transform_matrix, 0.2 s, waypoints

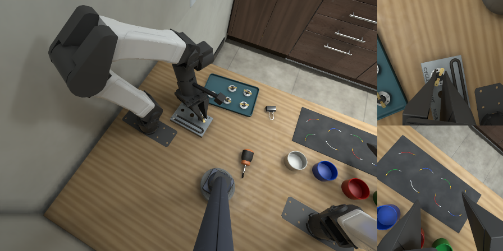R 331 -331 125, 49 21 -84, 74 -61 28, 75. L 168 145 46, -15 -37 -92, -93 37 1, 14. Camera -109 32 623, 35 22 -91, 53 -85 0
right matrix: 0.459 0.739 0.493 0.331 0.760 -0.614 0.213 -0.331 0.460 0.277 -0.844 0.125; gripper: 0.075
left matrix: -0.333 -0.930 -0.153 0.168 -0.855 0.367 -0.368 0.145 0.398 0.008 -0.917 0.046; gripper: 0.014

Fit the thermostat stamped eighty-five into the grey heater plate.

left matrix: -0.336 -0.930 -0.147 0.168 -0.855 0.367 -0.367 0.145 0.396 0.002 -0.918 0.043; gripper: 0.004
